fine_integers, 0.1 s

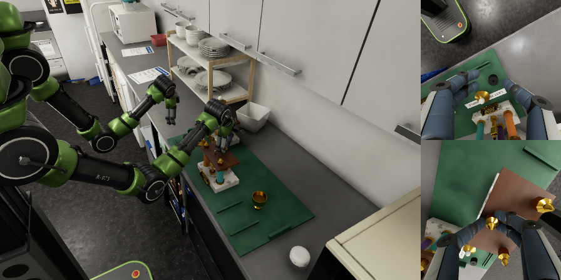R 678 1 1159, 0 0 -100, -86 -51 0, 15, tips 0 -17 145, 12 15 147, -12 15 146. L 567 342 1142, 0 0 -100, 55 84 0, 39, tips 0 28 145, 12 -28 147, -12 -28 146. Base. Camera 241 -701 1856, 36 70 -62, 89 -46 -1
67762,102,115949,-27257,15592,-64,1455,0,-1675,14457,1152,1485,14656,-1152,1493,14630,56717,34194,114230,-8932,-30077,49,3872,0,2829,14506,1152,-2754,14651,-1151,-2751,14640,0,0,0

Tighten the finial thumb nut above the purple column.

67709,80,115962,-27502,15179,-55,20,0,-1426,14407,1151,1235,14606,-1151,1242,14579,56725,34198,114227,-8932,-30077,45,3899,0,2836,14502,1151,-2765,14644,-1152,-2745,14615,-11,9,2
